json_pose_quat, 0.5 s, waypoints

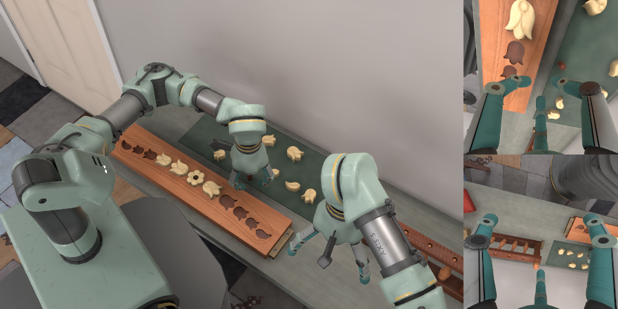R 414 -183 251, 0 0 -100, 0 100 0, 142, tips 0 -82 147, 71 41 147, -71 41 147. L 435 130 80, -1 0 -100, 44 90 0, 37, tips 0 28 146, 23 -13 146, -22 -13 146. Base. Camera 67 -439 1134, 29 51 -81, 82 -57 -7
{"right": {"position": [0.414, -0.183, 0.251], "rotation": [0.001, 0.000, -1.000, 0.000], "gripper": 0.142, "thumb": [0.000, -0.082, 0.147], "index": [0.071, 0.041, 0.147], "middle": [-0.071, 0.041, 0.147]}, "left": {"position": [0.435, 0.130, 0.080], "rotation": [0.004, -0.227, -0.974, -0.001], "gripper": 0.037, "thumb": [0.000, 0.028, 0.146], "index": [0.023, -0.013, 0.146], "middle": [-0.022, -0.013, 0.146]}, "base": [0.000, 0.000, 0.000]}

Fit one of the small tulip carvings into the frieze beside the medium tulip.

{"right": {"rotation": [0.001, 0.000, -1.000, -0.001]}, "left": {"position": [0.536, 0.044, 0.054], "rotation": [0.000, -0.245, -0.969, -0.002], "gripper": 0.041, "index": [0.025, -0.014, 0.147], "middle": [-0.024, -0.015, 0.147]}}
